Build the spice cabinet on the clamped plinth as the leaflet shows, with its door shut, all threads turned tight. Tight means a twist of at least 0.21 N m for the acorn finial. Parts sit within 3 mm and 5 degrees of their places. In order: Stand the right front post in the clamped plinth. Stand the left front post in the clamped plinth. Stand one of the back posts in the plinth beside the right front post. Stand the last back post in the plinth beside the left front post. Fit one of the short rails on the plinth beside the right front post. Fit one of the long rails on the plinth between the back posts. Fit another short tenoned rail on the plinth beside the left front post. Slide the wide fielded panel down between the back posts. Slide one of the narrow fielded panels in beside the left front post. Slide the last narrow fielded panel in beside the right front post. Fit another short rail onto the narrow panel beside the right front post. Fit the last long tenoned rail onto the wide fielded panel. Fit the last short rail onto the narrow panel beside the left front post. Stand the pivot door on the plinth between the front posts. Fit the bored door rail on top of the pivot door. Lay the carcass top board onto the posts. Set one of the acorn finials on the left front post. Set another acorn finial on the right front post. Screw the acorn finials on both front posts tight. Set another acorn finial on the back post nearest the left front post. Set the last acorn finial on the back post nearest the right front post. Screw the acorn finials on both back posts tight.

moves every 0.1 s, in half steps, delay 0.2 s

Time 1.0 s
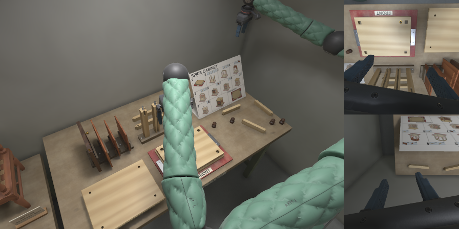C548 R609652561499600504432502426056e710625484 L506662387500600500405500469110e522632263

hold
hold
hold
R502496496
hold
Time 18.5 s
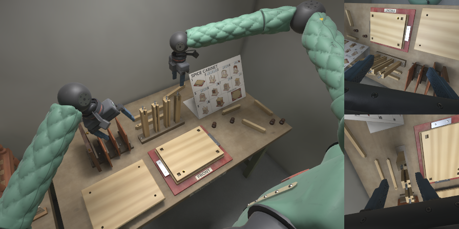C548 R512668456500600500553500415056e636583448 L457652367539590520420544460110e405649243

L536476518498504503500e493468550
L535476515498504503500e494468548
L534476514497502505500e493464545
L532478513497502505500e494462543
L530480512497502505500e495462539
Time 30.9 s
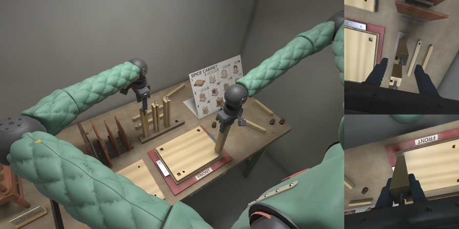C548 R566693397500600500415500447030e672589444 L467684428500600500447500585056e415601315

R499506497
R499506497
R499508497
R499508497
hold
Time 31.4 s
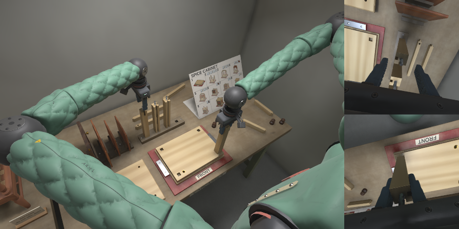C548 R566696397500600500415500447030e672591445 L467684428500600500447500585056e415601315

R499496497
hold
hold
hold
hold
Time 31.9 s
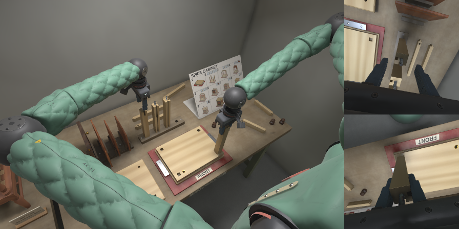C548 R566696397500600500415500447030e672591445 L467684428500600500447500585056e415601315

hold
R500498496500500500518 L500528496
R499492497 L500560496
R499456497 L499572497
R499418497 L499560497
R499398497e517448484 L500546496e508526517
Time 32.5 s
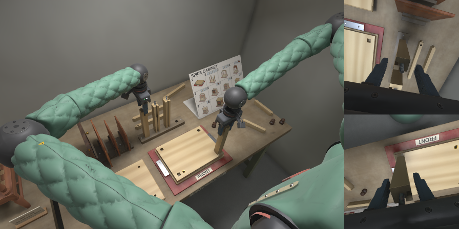C548 R566692397500600500415500447048e673590444 L467694428500600500447500585056e416607316

R499396497e515446483 L500534496502500501460
R499400506e518456483 L499516497502500501460
R496408521e524466484 L499506497500500500460
R492440551e521484489
R487470581e515500495
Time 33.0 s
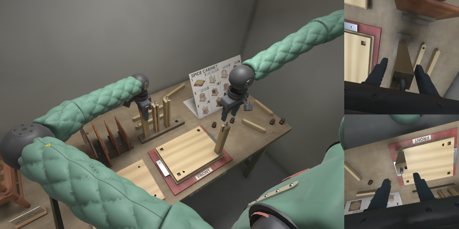C548 R566666399500600500415500447048e680577439 L467702427500600500447500585056e416610317

R487492593e509512501
R488496596e503512502 L501496498500500500460
R488494599e498512503 L499496497500500500469
R487494593e491510506
R485494592e485508509
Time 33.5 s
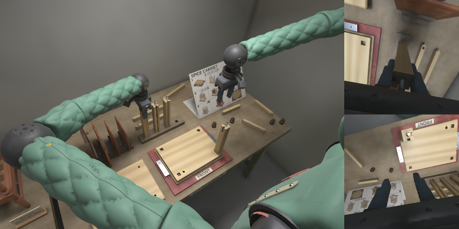C548 R563663421500600499415500447048e685577438 L467702428500600500447500585029e416610317

R486494588503498499500e479508511 L500496496
R492494554
R498496518502500501500
R499496497
hold
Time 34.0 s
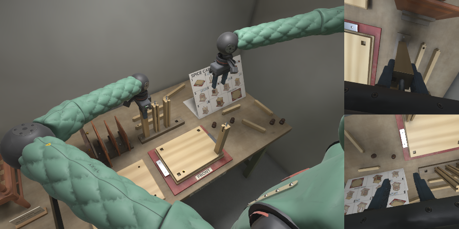C548 R561662442500600500416500447048e684579438 L467702428500600500447500585030e416610317

hold
hold
hold
R455506500500500500508 L499450497
R412514502e390496533 L504406493500496500500
R390518503e370496535 L516398470501482498500
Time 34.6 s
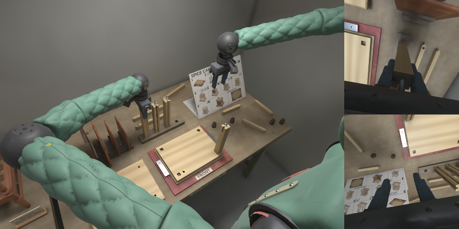C548 R560662442500600500415500447048e681579439 L467702428500600500447500585030e416609316

R390520503e376504529 L534418446501468498500
R392520504e377512525 L551436426500454500500e490468475
R396520504502500501500e380516520 L563456414498446499500e491476476
R396524504e377522516 L568466408498444499500e491484473
R396528504e378528512 L568474408498442499500e491490476
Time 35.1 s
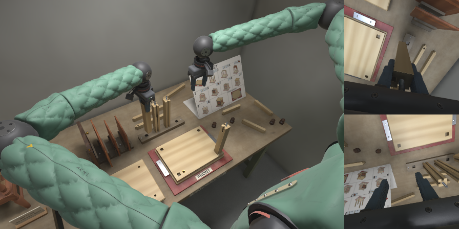C548 R534668444500600500415500447056e656577445 L474681418500600501430500571030e413599310

R397532507e381532506 L568478408500440500500e492492479
R403536506e386536502 L567484407500442500500e493496481
R415546504 L568492405498442499500e496500488
R435548502 L569496407498442499500e495498490
R467532501 L569498407500442500500e495504492
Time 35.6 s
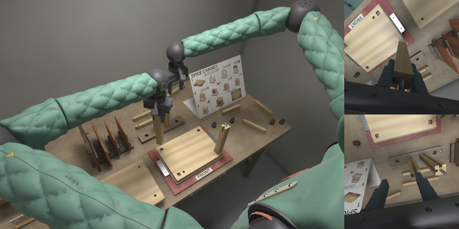C548 R506676445500600500415500447056e627582447 L491675394500600501403499525030e410594301

L572500406500442500500e498506499
L567512414498440499500e500514507
L559532424498440499500e502526513
R502498501 L538562450498452499500e503544518
L517580480500466500500
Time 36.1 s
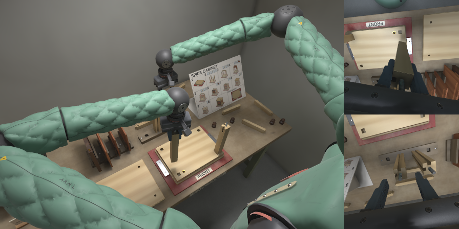C548 R497683446500600500415500447056e617586447 L510677368499600501406500466030e409594300

L506558494500482500500
L502520497500494500500
hold
L504494498
hold
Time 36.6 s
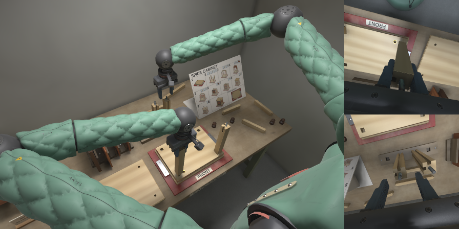C548 R496684446500600500416500446056e617586447 L513690363500600500416500446030e409602302

hold
hold
hold
hold
hold
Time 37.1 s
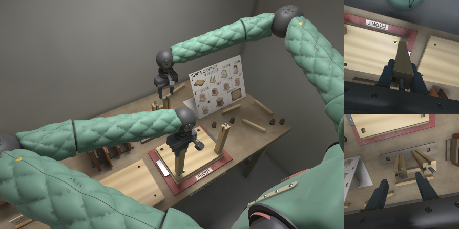C548 R497683446500600500415500447056e617587447 L513690363499600500415500447030e409602302

hold
hold
R504498500 L504496500
R506498501 L506498501
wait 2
L503496499
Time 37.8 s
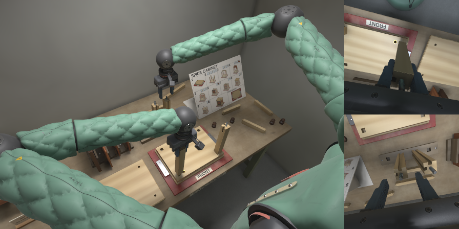C548 R497683446500600500415500447056e618587447 L514690364499600500415500447030e410602303

hold
L503498499
L502502497
L502506497
L501508498
L503508499
L503506499
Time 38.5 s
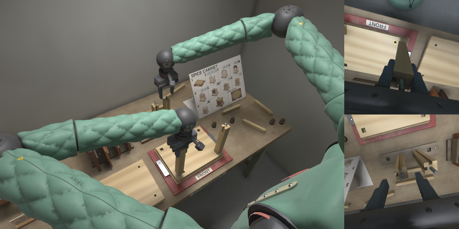C548 R497683446500600500415500447056e618587447 L514691363499600500415500447030e409603303

L503506499
L503508499
L503508499
L503508499
L503508499
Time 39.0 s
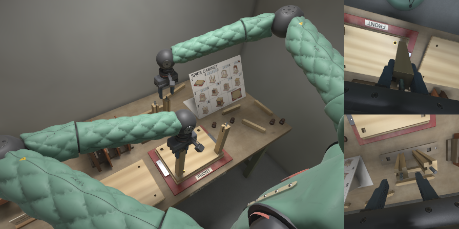C548 R497683446500600500415500447056e618587447 L514694364499600500415500447030e410605303

L503508499
L503506499
hold
L503496499
hold
hold
